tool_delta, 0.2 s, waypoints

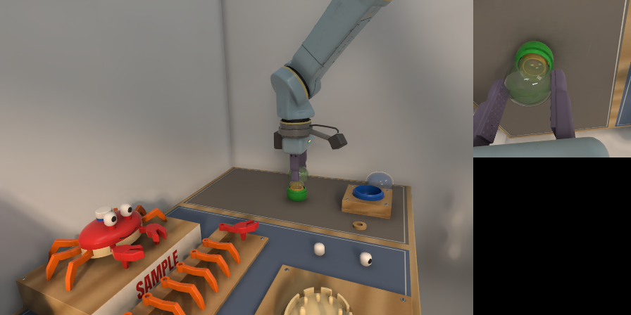R 114 235 618, 0 100 0, -46 0 -89, 46. Camera 303, -2 29 96, 100 6 0

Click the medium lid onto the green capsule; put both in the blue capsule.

R497499510500500500490
